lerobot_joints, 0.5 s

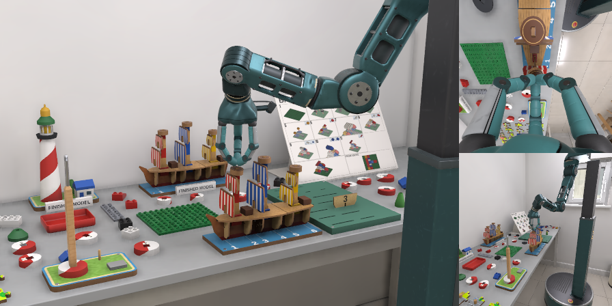R joints -77 20 90 -42 -108 -99, 236 377 965, 0 0 -100, -95 31 0, 0, tips 0 -8 150, 6 4 149, -7 4 149. Torso joints 814. Base. Camera -1090 768 1342, 93 -26 -25, -27 -96 1
{"j1.pos": -77.4, "j2.pos": 20.0, "j3.pos": 89.9, "j4.pos": -42.4, "j5.pos": -108.4, "j6.pos": -99.3, "grip.pos": 0, "thumb_x.pos": 0.0, "thumb_y.pos": -8.1, "thumb_z.pos": 149.8, "index_x.pos": 6.3, "index_y.pos": 3.6, "index_z.pos": 149.2, "middle_x.pos": -6.7, "middle_y.pos": 3.9, "middle_z.pos": 149.4, "t1.pos": 814.2, "forward.pos": 0.0, "left.pos": 0.0, "turn_left.pos": 0.0}

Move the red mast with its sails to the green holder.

{"j1.pos": -77.5, "j2.pos": 19.9, "j3.pos": 89.3, "j4.pos": -42.3, "j5.pos": -107.9, "j6.pos": -98.7, "grip.pos": 5, "thumb_x.pos": 0.0, "thumb_y.pos": -11.6, "thumb_z.pos": 152.2, "index_x.pos": 10.6, "index_y.pos": 5.8, "index_z.pos": 152.6, "middle_x.pos": -10.1, "middle_y.pos": 6.1, "middle_z.pos": 152.8, "t1.pos": 814.2, "forward.pos": -0.1, "left.pos": 0.0, "turn_left.pos": 0.0}
